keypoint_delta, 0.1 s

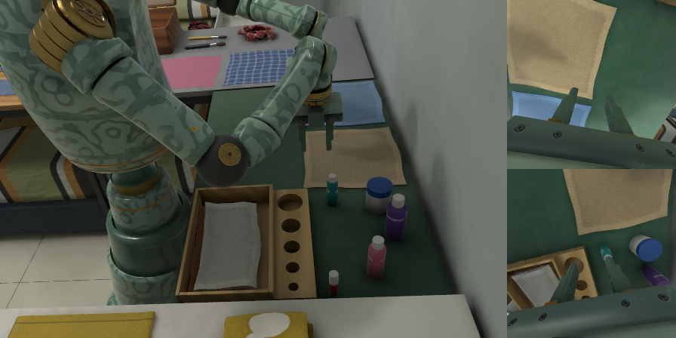R 77 617 831, 0 100 0, 100 0 -5, 45. L 80 628 1028, -2 100 0, -100 -2 5, 45. Base. Camera 1537, -7 63 78, 99 10 0

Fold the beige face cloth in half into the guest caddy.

R538500520501501502501500502 L538501521501499500501499501 B500500500
